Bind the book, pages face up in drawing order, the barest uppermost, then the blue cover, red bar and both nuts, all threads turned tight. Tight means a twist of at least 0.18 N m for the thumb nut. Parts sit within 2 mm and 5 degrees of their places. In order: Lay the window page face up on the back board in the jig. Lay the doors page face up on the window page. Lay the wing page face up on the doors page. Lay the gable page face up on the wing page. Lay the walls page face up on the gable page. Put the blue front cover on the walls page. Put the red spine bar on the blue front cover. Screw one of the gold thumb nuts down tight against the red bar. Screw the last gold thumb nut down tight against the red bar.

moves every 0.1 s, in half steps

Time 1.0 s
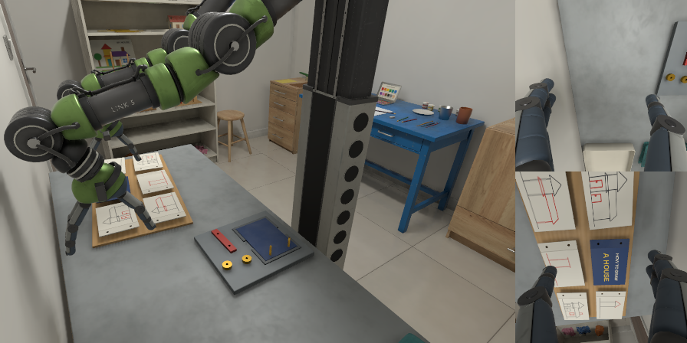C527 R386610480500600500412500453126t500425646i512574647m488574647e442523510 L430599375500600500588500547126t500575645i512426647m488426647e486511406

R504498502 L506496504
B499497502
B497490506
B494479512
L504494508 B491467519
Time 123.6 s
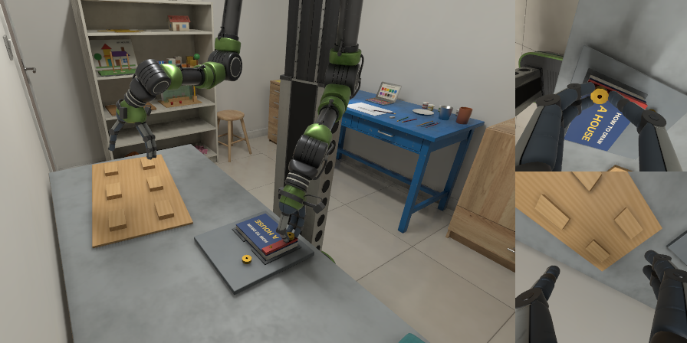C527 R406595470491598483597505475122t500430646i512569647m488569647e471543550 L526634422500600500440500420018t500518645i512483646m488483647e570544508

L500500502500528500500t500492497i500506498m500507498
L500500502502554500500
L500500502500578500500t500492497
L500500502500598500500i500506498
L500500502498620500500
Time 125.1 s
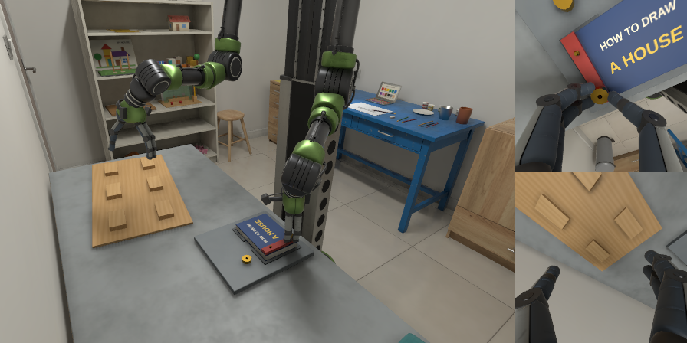C527 R406595470491598483597505475122t500430646i512569647m488569647e471543550 L526634422499600499511501599017t500517645i512483646m488484646e557545479

L504498500500660498500
L502498500500660498500
L502498500500660498500
L502498500500660498500
L502498500498660498500
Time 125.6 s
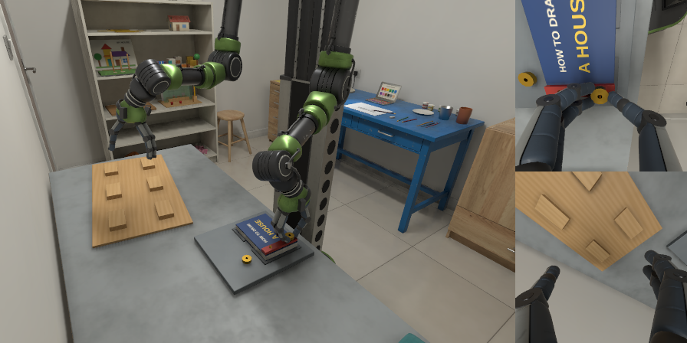C527 R406595470491598483597505475122t500430646i512569647m488569647e472543550 L527634422499600500590501544017t500517645i512483646m488484646e555545481

L502500500498660498500
L502500500498660498500
L500498500498660498500
L500498500498660498500
L500500502498658500500i500507497m500505499
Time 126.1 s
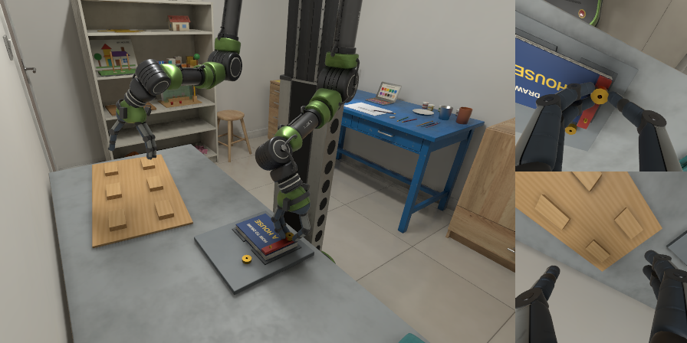C527 R406595470491598483597505475122t500430646i512569647m488569647e472543550 L527634422500600501572501431017t500517645i512483646m488484646e563546494

L500500502498656500500
L500498502498642502500
L500498502498624502500
L500498502496608502500
L500500500496586502500
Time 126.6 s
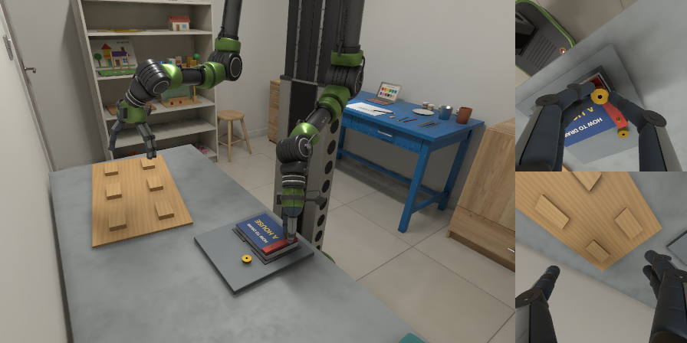C527 R406595470491598483597505475122t500430646i512569647m488569647e471543550 L526634422501600501489501401016t500517645i512483646m488485646e571545505

L500500500496564502500
L500498500498538502500
hold
hold
L500498500500502502500
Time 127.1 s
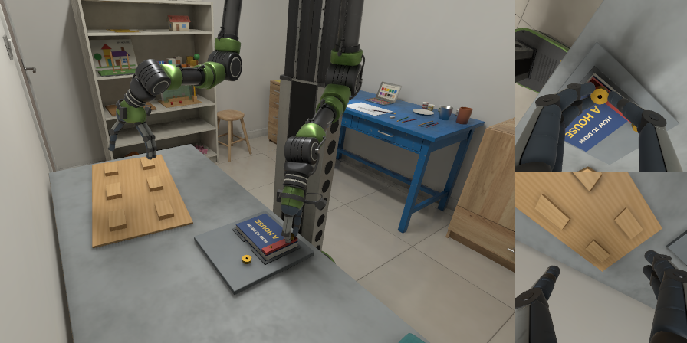C527 R406595470491598483597505475122t500430646i512569647m488569647e471543550 L526634422501600500467500406016t500517645i512483646m488484646e571545507

hold
hold
hold
L502500500500488500500t500496499i500504499m500503499
L502500502500472500500t500499500i500501500m500501500
L502500502500446500500t500501500i500499500m500499500
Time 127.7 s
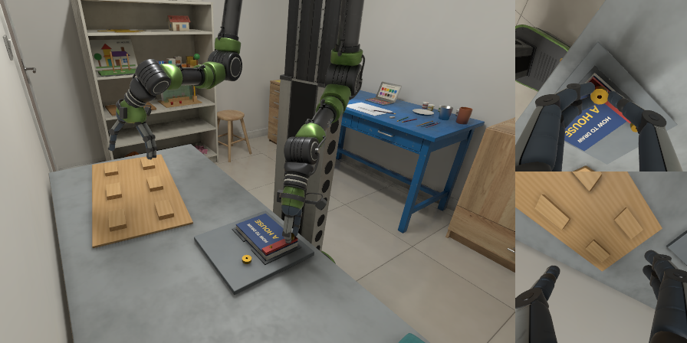C527 R406595470491598483597505475122t500430646i512569647m488569647e471543550 L526634422500600500471500404017t500518645i512482646m488484647e571545507

L502500502500424500500t500503500i500497500m500498500
L502500500500406500500t500503500i500496500m500496500
L502498500500386500500t500503500m500496500
L502498500498366500500i500499500
L500496500498352500500t500502500i500499500m500497500
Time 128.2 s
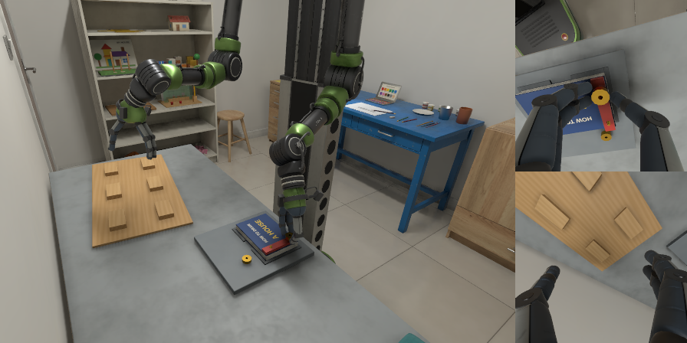C527 R406595470491598483597505475122t500430646i512569647m488569647e471543550 L527635422499600501536501407026t500522645i512479646m488480647e569545501

L502498502498344498500
L502498502500342498500t500501500i500499501m500498500
L500498502502342498500t500501500
L500498504502342500500i500499500
L500498504502344500500
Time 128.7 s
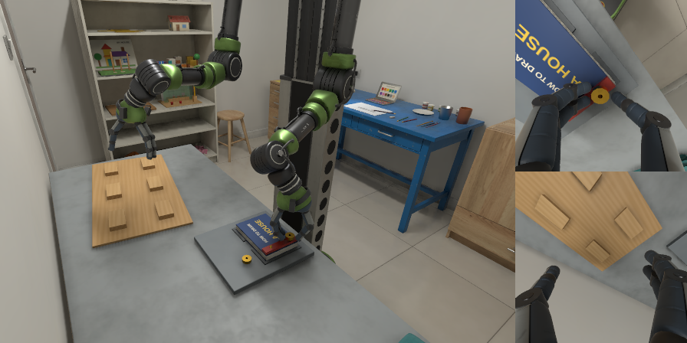C527 R406595470491598483597505475122t500430646i512569647m488569647e471543550 L527635422499600499599501489029t500524645i512478647m488477647e558546487

L500498506502344500500
L500498504502344500500
L500498504502342500500
L500498502502342500500
L500498502502344502500
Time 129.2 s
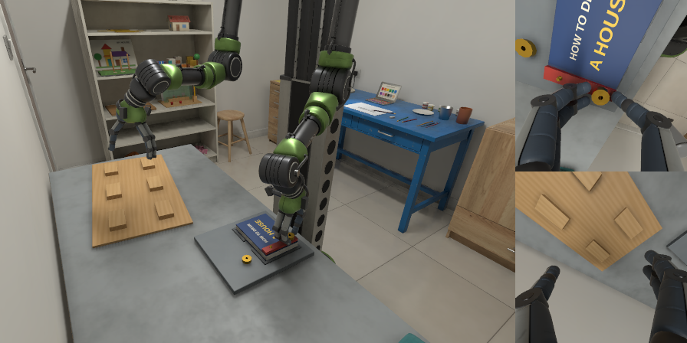C527 R406595470491598483597505475122t500430646i512569647m488569647e472543550 L526635422500600499555501583029t500524645i512477646m488477647e555544478

L500498502502344502500
L500498502502344502500
L500496502502342502500
L500496502502342502500
L500498502502342502500
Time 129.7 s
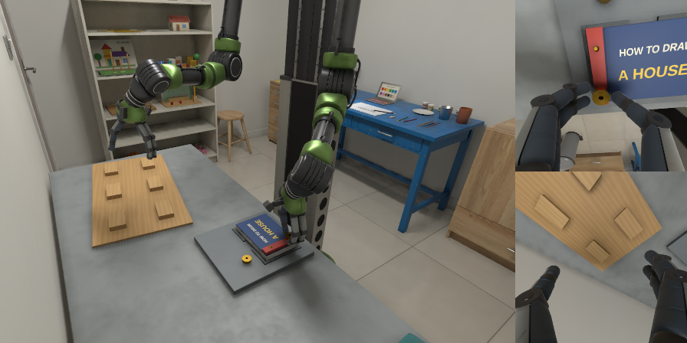C527 R406595470491598483597505475122t500430646i512569647m488569647e472543550 L526634422500600499452501588029t500524645i512477646m488477647e560545483

L500498502502344502500
L498498502500344500500
L500498502500344500500
L500498502498348500500t500497500i500502500m500504500
L500498502498376502500t500495500i500504500m500506500
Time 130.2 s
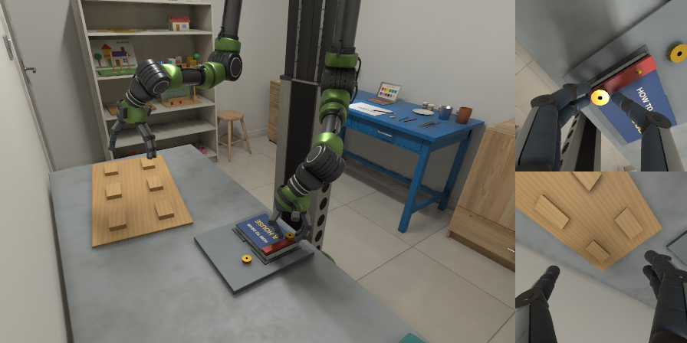C527 R406595470491598483597505475122t500430646i512569647m488569647e471543550 L526634422501600501400501508029t500524645i512477646m488477647e565546499

L500498502498414502500
L500498500498464502500t500495500i500504501m500506500
L500498500498506500500t500495500i500504501m500506500
L500500502498558500500t500495500i500504500m500501499
L500500502498604500500t500501500i500506500
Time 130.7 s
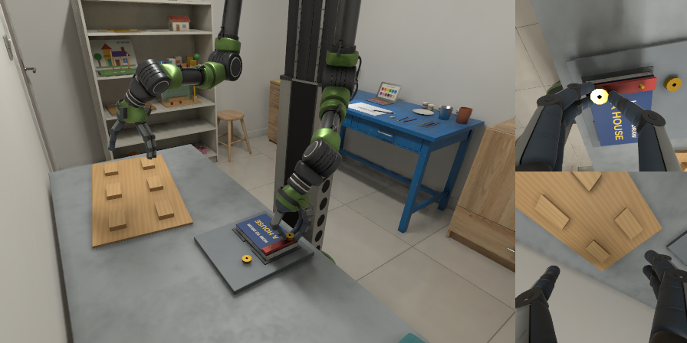C527 R406595470491598483597505475122t500430646i512569647m488569647e471543550 L526634422500600500406500467018t500518646i512482647m488483648e566545503

L500500502498638500500t500497499i500502499m500504499
L502500502500652500500t500494497i500504498m500507498
L502498502500656500500t500490496i500505497m500509498
L502498502502658500500i500506498
L502498502502658500500t500490497
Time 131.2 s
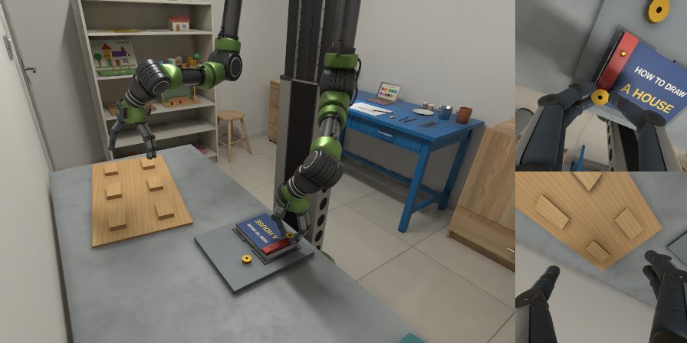C527 R406595470491598483597505475122t500430646i512569647m488569647e471543550 L526635422500600499418501557016t500517645i512484646m488485647e562546488

L502496502502658500500
L502496502502658500500
L502498500502658498500
L502498500502658498500
L502498500500658498500
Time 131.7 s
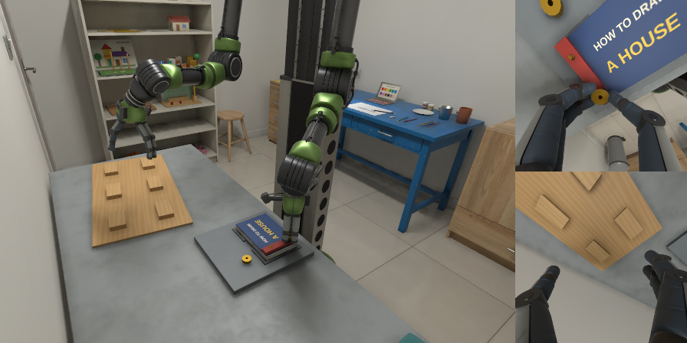C527 R406595470491598483597505475122t500430646i512569647m488569647e471543550 L527635422499600499524501597015t500517646i512485646m488485647e556544478

L502498500500658498500
L502498500500658498500
L502498500500658496500
L502498498498658498500
L502498500498658498500t500492497i500504499m500506498
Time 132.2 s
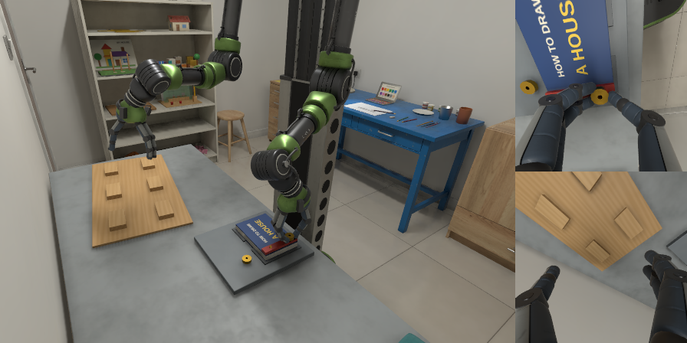C527 R406595470491598483597505475122t500430646i512569647m488569647e472543550 L527635422499600500597501524015t500517645i512484647m488485647e556545483

L502498500498658498500i500503499
L502498500498658498500t500493498m500505499
L500498500498658498500
L500498500498658500500t500492497i500504498m500506498
L500498502498656500500t500491497i500505498m500507498
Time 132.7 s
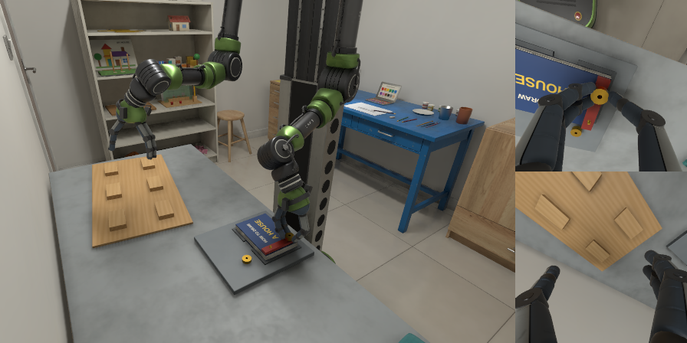C527 R406595470491598483597505475122t500430646i512569647m488569647e471543550 L527635422499600501565501424016t500517646i512484647m488484647e566546497

L500498502498640500500t500490496i500506498m500508497
L500498502496624500500
L500498502498608502500
L500498500498588502500
L500498500498566502500
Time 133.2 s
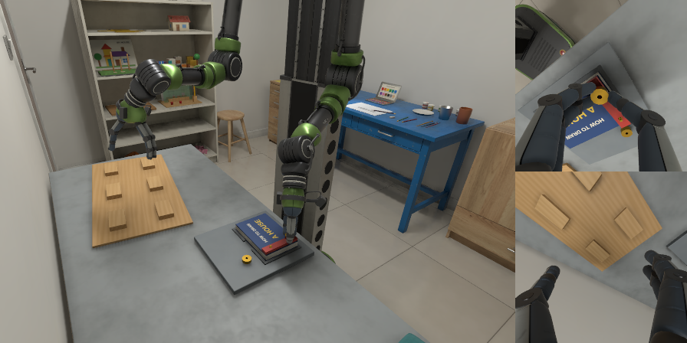C527 R406595470491598483597505475122t500430646i512569647m488569647e471543550 L526635422500600501484501401015t500516645i512484647m488484647e571545506

L500496500496540500500t500492497i500505498m500507498
Lt500494498i500504499m500506498
L502498500498508500500
L502498500
hold
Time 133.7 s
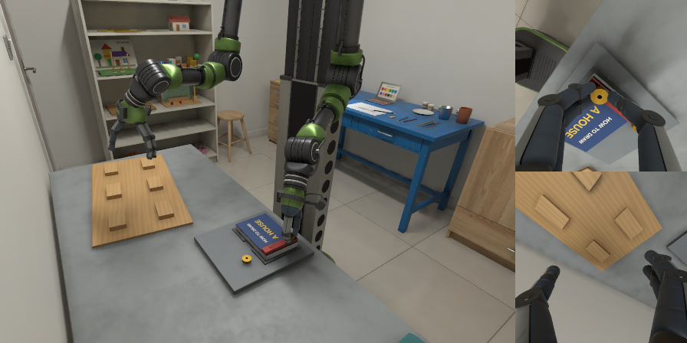C527 R406595470491598483597505475122t500430646i512569647m488569647e471543550 L526635422500600500466500406016t500517645i512484647m488484647e571545507

hold
hold
L502496502500488500500t500496499i500502499m500504499
L502496502500472500500t500499500i500501500m500501500
L502496502500446500500t500501500i500499500m500499500
L500496502500424500500t500502500i500497500m500497500
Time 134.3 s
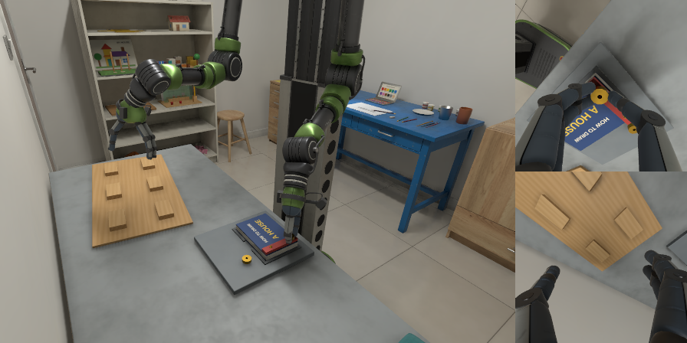C527 R406595470491598483597505475122t500430646i512569647m488569647e471543550 L526634422500600500478500402018t500518646i512483647m488483648e571545507

L500496500500406500500t500503500i500496500m500496500
L500498500500386500500t500505500i500494500m500494500
L502498500498366500500t500506499m500495499
L502498500498352500500t500504499m500497499
L502498502498344500500t500501500
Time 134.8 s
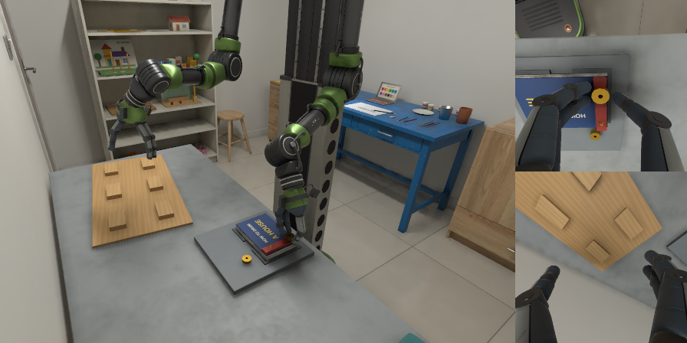C527 R406595470491598483597505475122t500430646i512569647m488569647e471543550 L527634422499600501555501416030t500525645i512477647m488477647e567546499

L502498502500342500500
L500498504502342498500
L500498504502342498500
L500498504504344500500
L500498504502344500500
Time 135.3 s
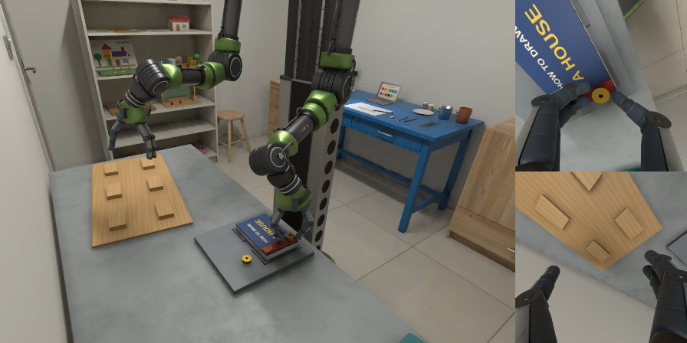C527 R406595470491598483597505475122t500430646i512569647m488569647e471543550 L527634422499600499599501510030t500524646i512477647m488477647e557545485

L500498504502344500500
L500498504502342500500
L500498504502342500500
L502498504502342502500
L500498502502344502500
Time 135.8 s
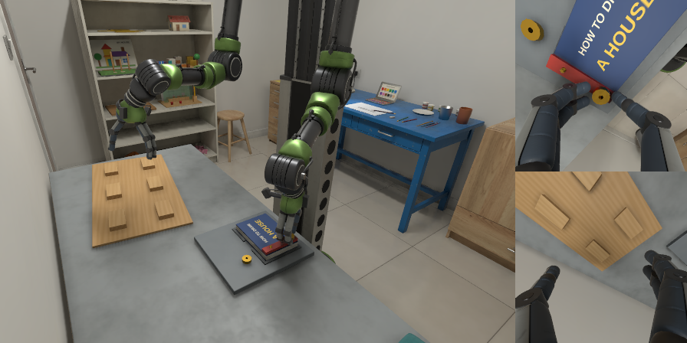C527 R406595470491598483597505475122t500430646i512569647m488569647e472543550 L526634422500600499536501593030t500524646i512477647m488477647e555544478

L500498502502344502500
L498496502502344502500
L500498502502344502500
L500498502502342502500
L500498502502342502500
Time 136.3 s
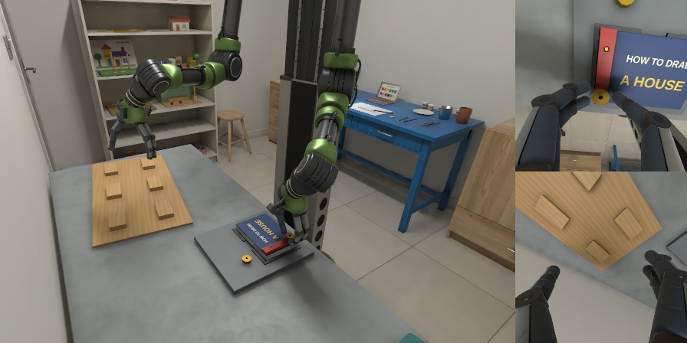C527 R406595470491598483597505475122t500430646i512569647m488569647e472543550 L526634422500600499434501575030t500524646i512477647m488477647e561545486

L500498502500342502500
L500498502500344500500
L500498502500348500500t500496500i500504500m500503500
L500498500498376502500t500494500i500506500m500505500
L498498500496414502500
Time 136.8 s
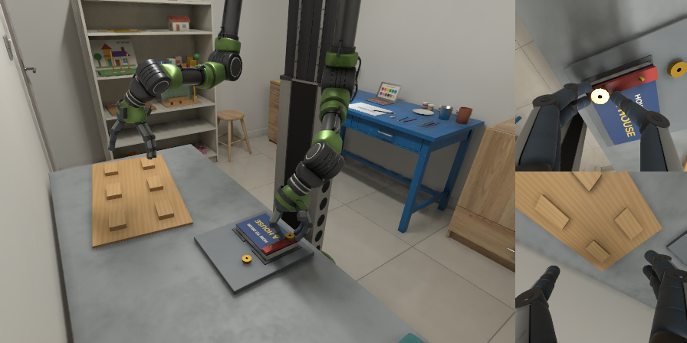C527 R406595470491598483597505475122t500430646i512569647m488569647e471543550 L526634422500600501402501479025t500521646i512479647m488479647e566545502

L500498500496464502500t500494500i500506500m500505500
L500498502498506500500t500494500i500506500m500505500
L502500504500560498500t500494500i500501500m500501500
L500500504500604498500t500497498i500503498m500502499
L500500504500638500500t500494496i500505497m500504498
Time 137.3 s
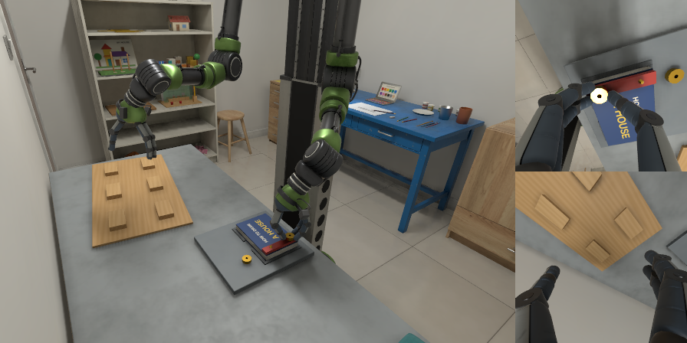C527 R406595470491598483597505475122t500430646i512569647m488569647e471543550 L526634422501600500401501487018t500517647i512483647m488481647e565546501

L502500504500652502500t500491495i500508497m500507497
L502498502500656502500
L502498502500656500500m500506498
L502496502502658500500t500491497i500506498
L502496502502658500500
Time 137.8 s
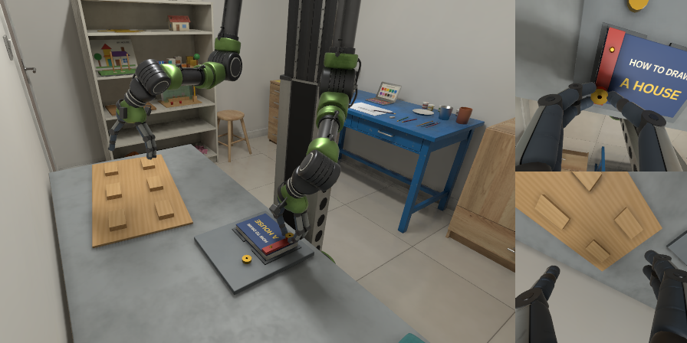C527 R406595470491598483597505475122t500430646i512569647m488569647e471543550 L526634422500600499441501581016t500517645i512484646m488482646e561545485

L504496500502658498500
L504496500502656498500
L502496500500656498500
L502498500500656498500
L502498498500658498500
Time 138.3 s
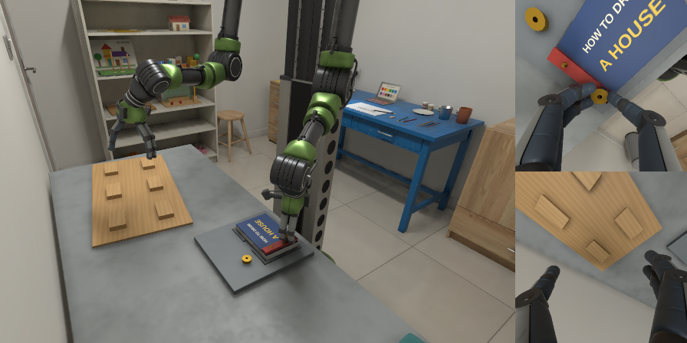C527 R406595470491598483597505475122t500430646i512569647m488569647e472543550 L526634423499600500544501590016t500517645i512484646m488482646e555544478

L502496498500658498500
L502496498498658498500
L502496498498658498500
L502498498498658498500t500492498i500505499m500505499
L500498498498658498500t500493498i500504499m500504499
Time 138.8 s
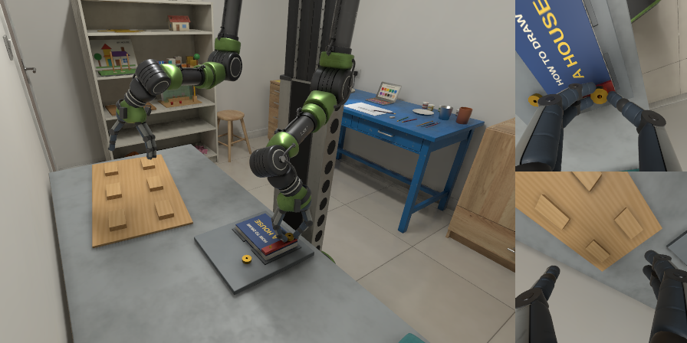C527 R406595470491598483597505475122t500430646i512569647m488569647e472543550 L527634422499600500600501501016t500517645i512484646m488482646e557545486

L500498500500656498500m500503499
L500498500498656500500t500494498
L498498500498656500500
L498498502498656500500t500493498m500504499
L498498502498642500500t500492497i500506498m500505498
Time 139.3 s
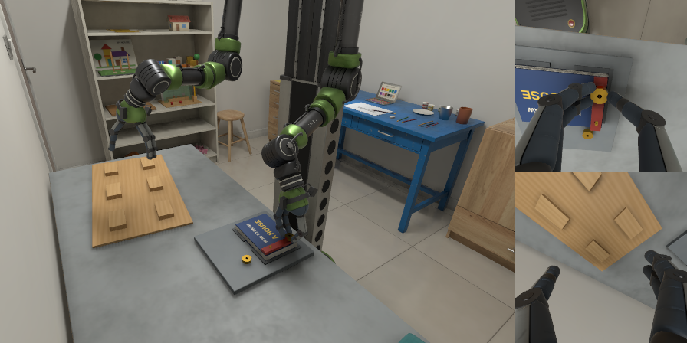C527 R406595470491598483597505475122t500430646i512569647m488569647e471543550 L526634422500600501547501412017t500517645i512484647m488482646e568546499

L500498502496624500500t500491497m500506498
L500498502496608502500
L500498502496588502500
L500498500498566502500
L500498500498540500500
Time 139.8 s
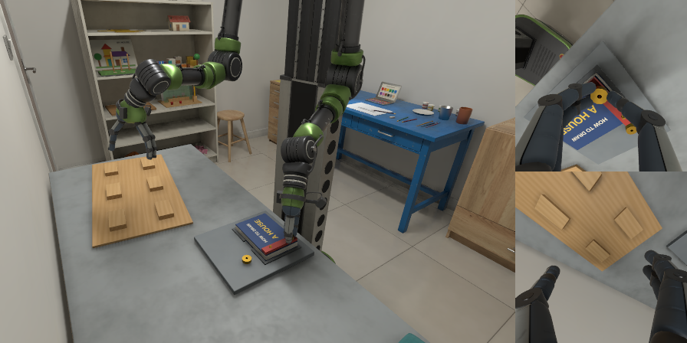C527 R406595470491598483597505475122t500430646i512569647m488569647e471543550 L526634422500600500479500402016t500517645i512484647m488482646e571545507

hold
L500496502500508500500
L502498502
hold
L502498502
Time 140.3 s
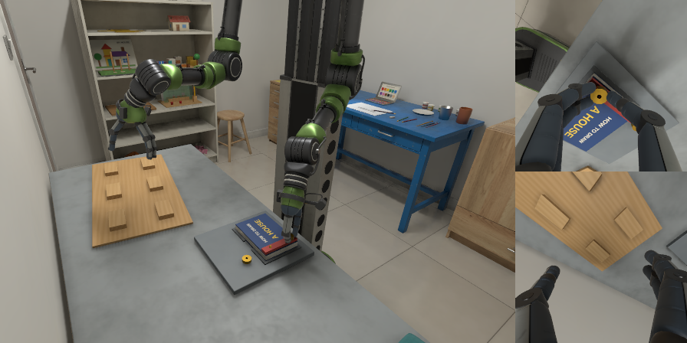C527 R406595470491598483597505475122t500430646i512569647m488569647e471543550 L526634421500600500466500406016t500516645i512484647m488482646e571545507

hold
hold
hold
L502496500
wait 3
L500496502500488500500t500493498m500505499
L500496502500472500500t500497499i500502499m500502499
L502496502500448500500t500501500i500499500m500499500
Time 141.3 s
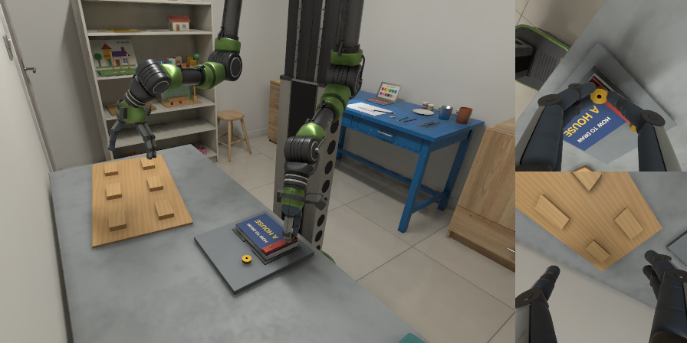C527 R406595470491598483597505475122t500430646i512569647m488569647e471543550 L526634421500600500472500404017t500516645i512484647m488482646e571545507

L502498502500424500500t500502500i500498500m500498500
L502498502498406500500t500503500i500497500m500497500
L502498500498386500500t500504500i500496500m500496500
L502498500498366500500t500505500i500494500m500497500
L502498500498352500500t500505500
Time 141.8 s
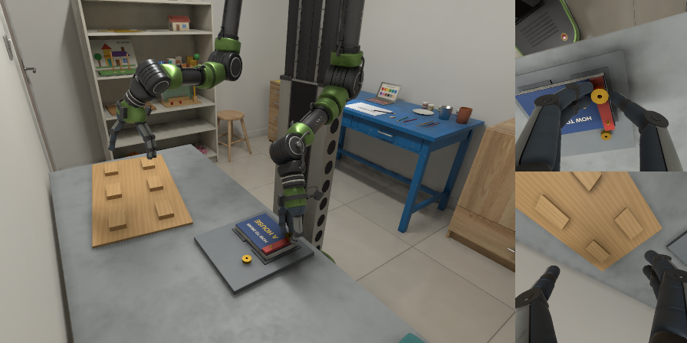C527 R406595470491598483597505475122t500430646i512569647m488569647e471543550 L527634422499600501536501407026t500521645i512479647m488477647e569545501

L502498502500344500500t500503500i500498500
L500498502500342498500
L500498504502342498500
L500498504502342498500
L500500504502344500500
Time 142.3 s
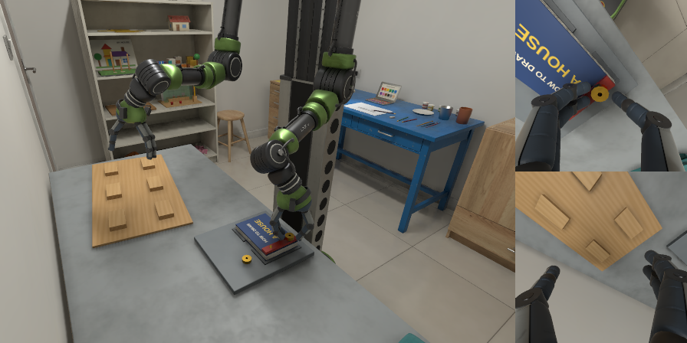C527 R406595470491598483597505475122t500430646i512569647m488569647e471543550 L527634422499600499599501488030t500524646i512477647m488477647e559546488

L500500504502344500500
L500498504502344502500
L500498504502342502500
L500498504502342502500
L502498504504342500500
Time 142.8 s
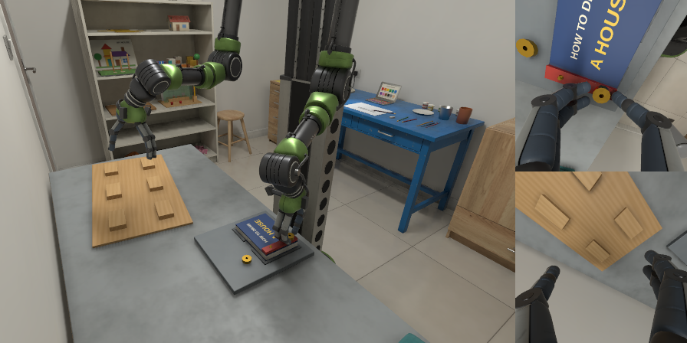C527 R406595470491598483597505475122t500430646i512569647m488569647e472543550 L526634422499600499556502583030t500524646i512477647m488477647e555544478

L500498502504344500500
L500498502502344500500
L500498502502344502500
L500498502500344502500
L500498502500342502500
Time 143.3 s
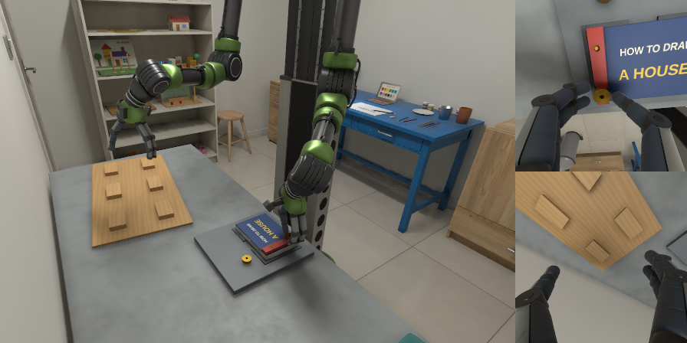C527 R406595470491598483597505475122t500430646i512569647m488569647e472543550 L526634422500600499452501588030t500524646i512477647m488477647e560545483

L498498502500342502500
L498498502500342502500
L500498502500344502500
L500498502500348502500t500497500i500504500m500503500
L500498500498376502500t500495500i500505500m500505500
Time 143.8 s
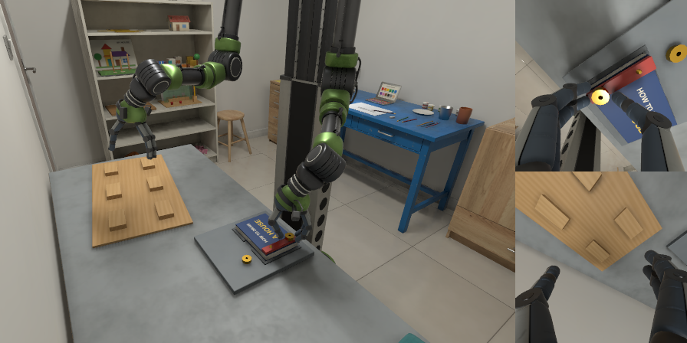C527 R406595470491598483597505475122t500430646i512569647m488569647e471543550 L526634422501600501400501497029t500524646i512478647m488477647e565546499

L500498500498414502500t500495500i500505500
L500498500498464500500t500495500i500506500m500505500
L500500502498506500500t500495500i500505500m500505500
L500500504498560500500t500495500i500506500m500501500
L502500504498604500500t500498499i500502499m500502499
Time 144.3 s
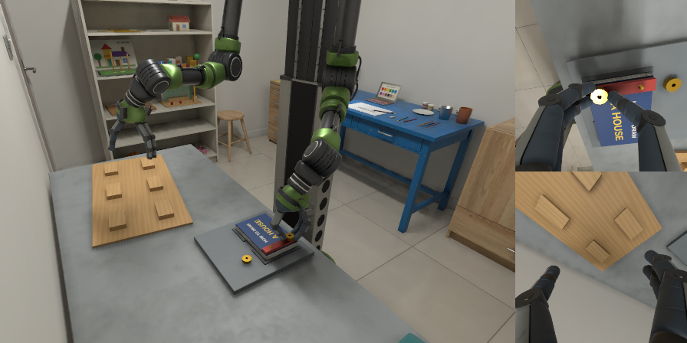C527 R406595470491598483597505475122t500430646i512569647m488569647e471543550 L526634422500600500406500467018t500518646i512483647m488482647e566545503

L500500504500636500500t500495498i500504498m500504498
L502500504500652500500t500492496i500506497m500507497
L502500504500656500500t500490496m500506498
L504498504502658500500t500492497i500505498m500505499
L504498504502656500500t500491497m500505499
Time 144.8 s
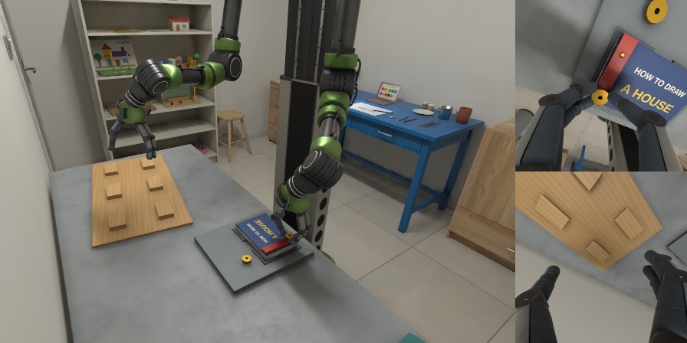C527 R406595470491598483597505475122t500430646i512569647m488569647e471543550 L526634422500600499425501566017t500518645i512485646m488483646e562546488

L504498502502656498500
L504498502502656498500
L504498502502658498500
L506498500500658498500
L506498500500658498500
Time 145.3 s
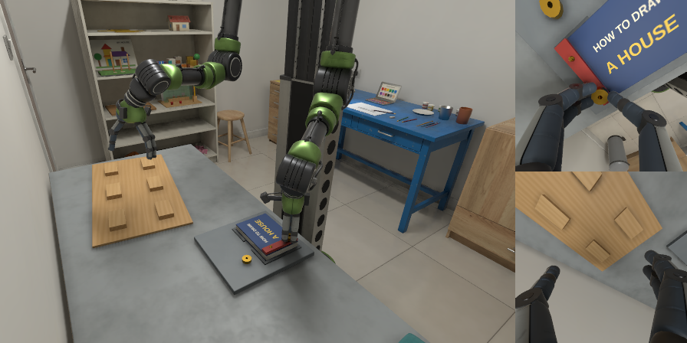C527 R406595470491598483597505475122t500430646i512569647m488569647e472543550 L526634423499600500524501597017t500518645i512485646m488483646e556544478

L504498498500656498500
L504498498500656498500
L504498496498658498500
L504498496498658498500
L502498494498658500500
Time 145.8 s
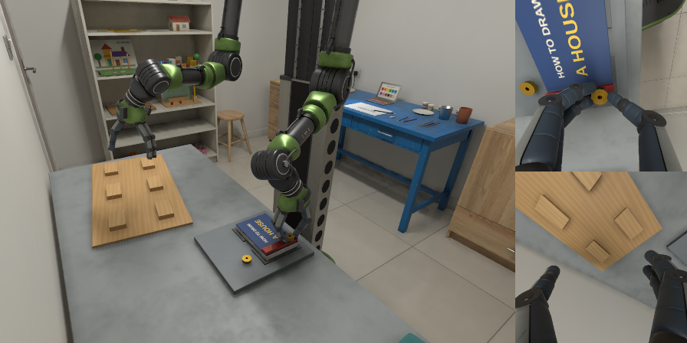C527 R406595470491598483597505475122t500430646i512569647m488569647e472543550 L527634423499600501597501524017t500517645i512485646m488483647e556545483

L500498494498658500500
L500498494498658500500
L500498496496658500500
L498498498496658500500
L498498498496656500500
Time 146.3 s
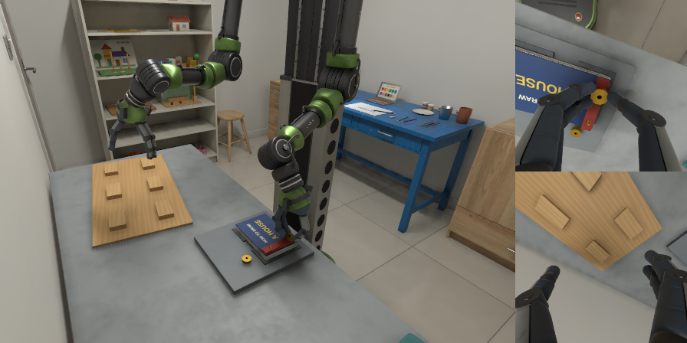C527 R406595470491598483597505475122t500430646i512569647m488569647e471543550 L527635422500600501565501424017t500517645i512484646m488482647e566546497

L498498498496642500500
L498498500498624502500
L498498502498610502500t500494498i500505499m500505498
L498498500496588502500
L500498500496566500500i500504499
